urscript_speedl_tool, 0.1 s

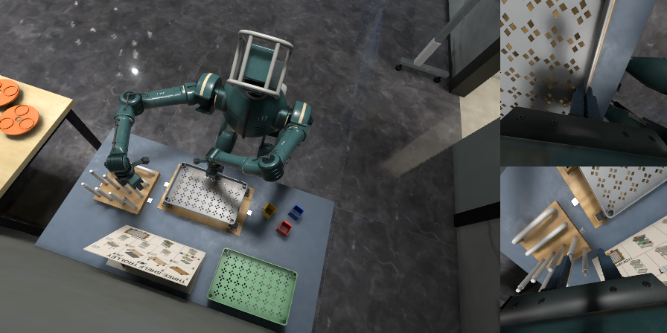R -384 1069 382, 0 100 0, 77 -1 -64, 50. L -57 1226 507, 0 100 1, 30 -1 95, 4. Base. Camera 1949, 9 91 41, 99 -10 0

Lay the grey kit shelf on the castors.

speedl(in_tool([0.000, 0.000, 0.000, 0.00, 0.00, 0.00]), a=5) # right
rq_move(139) # right
speedl(in_tool([-0.001, 0.002, 0.024, 0.00, 0.00, 0.00]), a=5) # left
rq_move(255) # left
set_base([0.000, 0.000, 0.00])
